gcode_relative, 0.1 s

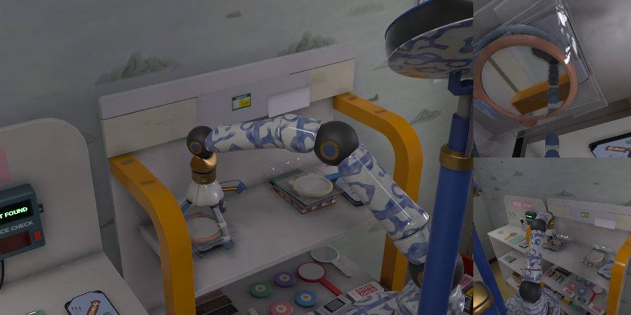R 544 287 58, 1 -1 -100, -55 84 -2, 142, tips 0 -92 141, 80 46 141, -80 46 141. Base. Camera -607 900 950, 75 -46 -47, -53 -85 -2

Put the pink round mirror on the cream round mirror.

G4 P0
